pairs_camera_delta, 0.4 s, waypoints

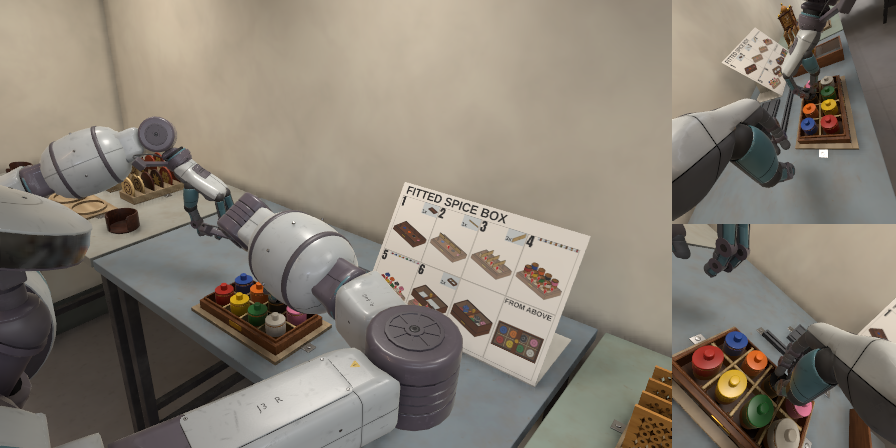R -129 147 1169, 0 90 43, 45 -39 81, 1, tips 23 47 152, 34 72 154, 9 65 154. L -301 14 1287, -1 90 43, -98 -9 18, 25, tips 21 -35 153, 30 -80 155, 6 -80 155. Base. Camera 1511, 1 -90 -43

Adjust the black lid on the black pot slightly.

R: position x=+0 y=+1 z=+1 rotation rx=-0.4 ry=-0.5 rz=+0.2 grip=+1 thumb thumb_x=+0 thumb_y=-1 thumb_z=+0 index index_x=-1 index_y=+1 index_z=+0 middle middle_x=+0 middle_y=+1 middle_z=+0 | L: position x=+1 y=+0 z=+0 rotation rx=-0.2 ry=-0.4 rz=-0.2 grip=-1 thumb thumb_x=+0 thumb_y=+0 thumb_z=+0 index index_x=+0 index_y=-1 index_z=+0 middle middle_x=+0 middle_y=+0 middle_z=+0 | base forward=+0 left=+0 turn_left=+0.0
